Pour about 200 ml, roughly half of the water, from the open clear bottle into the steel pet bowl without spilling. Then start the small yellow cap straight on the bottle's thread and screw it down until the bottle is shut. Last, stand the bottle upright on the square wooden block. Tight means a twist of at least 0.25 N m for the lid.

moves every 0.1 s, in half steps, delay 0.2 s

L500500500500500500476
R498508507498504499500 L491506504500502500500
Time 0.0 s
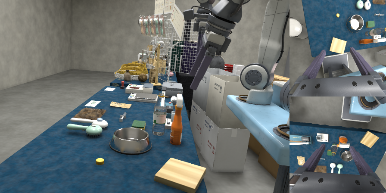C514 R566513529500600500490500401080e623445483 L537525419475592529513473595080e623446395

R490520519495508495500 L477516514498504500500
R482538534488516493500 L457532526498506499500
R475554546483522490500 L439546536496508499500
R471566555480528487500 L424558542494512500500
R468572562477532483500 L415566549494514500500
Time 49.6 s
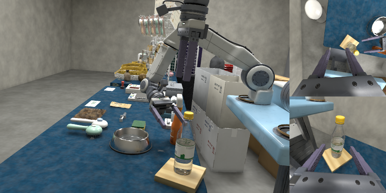C514 R535573457538538416409500459080e546485503 L528522410493600499481499598050e603444397

hold
hold
hold
hold
hold
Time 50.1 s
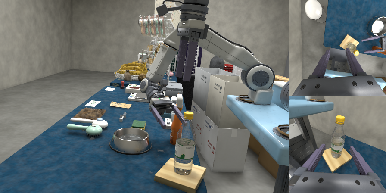C514 R535573457538538416409500459080e546485503 L528522410493600499481499598050e603444397

hold
hold
hold
hold
hold
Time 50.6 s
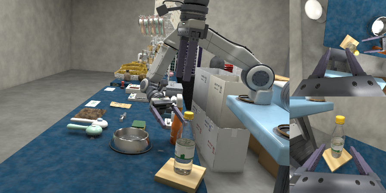C514 R535573457538538416409500459080e546485503 L528522410493600499481499598050e603444397

hold
hold
hold
hold
hold
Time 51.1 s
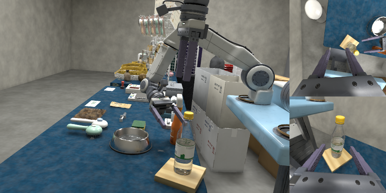C514 R535573457538538416409500459080e546485503 L528522410493600499481499598050e603444397

done
